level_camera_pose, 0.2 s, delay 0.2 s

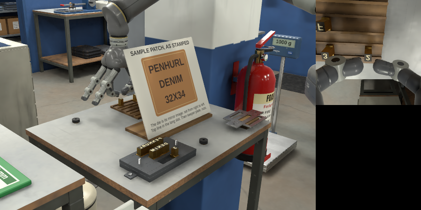R -127 396 1144, 0 100 0, -71 0 -70, 13, tips 0 -19 158, 30 124 157, 0 17 160, -30 125 157. Base. Camera 446, 0 35 94, 100 -1 0
R468599536500600500429500430013t500500500i500500500m500500500r500500500 B500500500

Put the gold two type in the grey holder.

R468600536500600500429500430013t500499500
